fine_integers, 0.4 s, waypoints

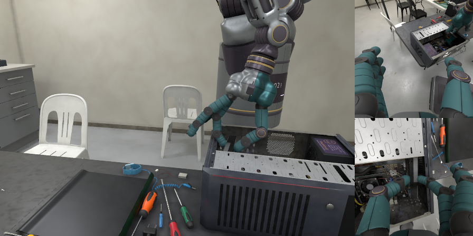R 354 -516 168, -6 -32 -94, -80 -55 24, 20, tips 0 -26 230, 37 124 232, 0 23 233, -37 138 227. L 621 -3 386, 20 -82 -54, -97 -23 -1, 202, tips 0 120 232, 37 -117 234, 0 -117 234, -37 -117 234. Camera 852 -1088 489, -77 56 -31, 58 81 2
35446,-51586,16805,25145,-12668,1327,2047,0,-2622,23047,3685,12444,23198,0,2255,23305,-3685,13830,22672,62149,-346,38606,18252,-14497,10072,20170,0,11957,23179,3685,-11690,23448,0,-11690,23447,-3685,-11690,23448

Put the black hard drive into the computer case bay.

35822,-51941,16975,25140,-12664,1350,568,0,-871,22352,3685,12537,23202,0,93,22421,-3685,14250,22378,62129,-326,38613,18242,-14498,10092,20170,0,11957,23179,3685,-11690,23447,0,-11690,23447,-3685,-11690,23447
